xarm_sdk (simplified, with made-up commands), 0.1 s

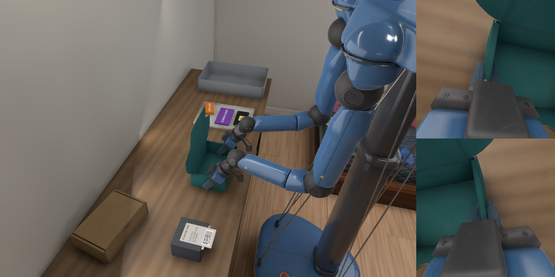R 506 -129 27, 53 -1 -85, -2 -100 0, 13. L 511 107 28, 54 -1 -84, -1 -100 0, 14. Base. Camera 278 969 1004, 20 -75 -63, -96 -26 1
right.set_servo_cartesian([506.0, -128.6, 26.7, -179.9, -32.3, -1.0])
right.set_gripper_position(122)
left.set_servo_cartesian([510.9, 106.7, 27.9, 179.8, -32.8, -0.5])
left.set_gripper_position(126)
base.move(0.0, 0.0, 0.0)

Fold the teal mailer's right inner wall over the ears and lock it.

right.set_servo_cartesian([506.7, -128.3, 25.6, -179.9, -32.9, -1.0])
right.set_gripper_position(35)
left.set_servo_cartesian([511.0, 106.7, 25.7, 179.9, -32.9, -0.5])
left.set_gripper_position(63)
base.move(-0.1, 0.0, 0.0)
